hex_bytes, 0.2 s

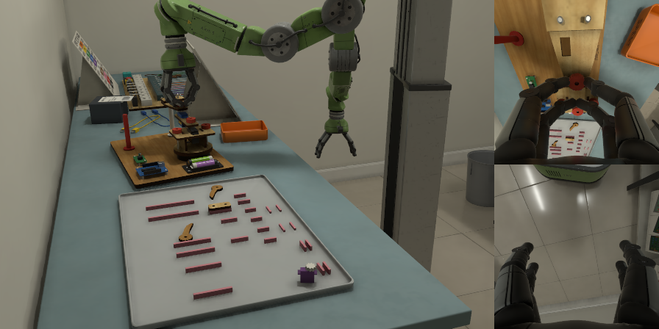R 339 716 1962, 0 100 0, -100 0 -6, 126, tips 18 -74 147, 18 74 147, -18 74 147, -18 -74 147. L -194 342 1391, 4 99 -9, 94 0 35, 18, tips 19 17 146, 18 -17 146, -18 -6 143, -18 6 142. Base. Camera 1314, -1 36 93, 100 3 0

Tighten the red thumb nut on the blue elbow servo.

8008008008008008000008008008008008008008008008008008008008097C38008657F9BFDFA280180E8008007E780D8007F380080081A811800800800
